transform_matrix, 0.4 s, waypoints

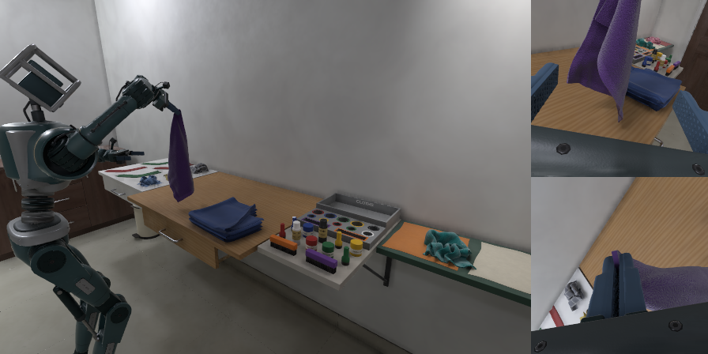R 573 -66 1324, 77 -8 -63, -47 -74 -48, 3. L 433 167 1091, 54 -84 2, -84 -54 0, 110. Base. Camera -193 -1348 1403, 71 64 -29, 67 -74 -1
right matrix: 0.425 -0.469 0.774 0.573 -0.666 -0.741 -0.083 -0.066 0.613 -0.480 -0.627 1.324; gripper: 0.003
left matrix: -0.013 -0.844 0.537 0.433 0.013 -0.537 -0.844 0.167 1.000 -0.004 0.018 1.091; gripper: 0.110
base: 0.000 0.000 0.000

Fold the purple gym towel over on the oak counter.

right matrix: 0.479 -0.322 0.817 0.576 -0.476 -0.877 -0.067 -0.061 0.738 -0.356 -0.573 1.325; gripper: 0.001
left matrix: -0.032 -0.832 0.554 0.432 0.042 -0.555 -0.831 0.164 0.999 -0.003 0.053 1.090
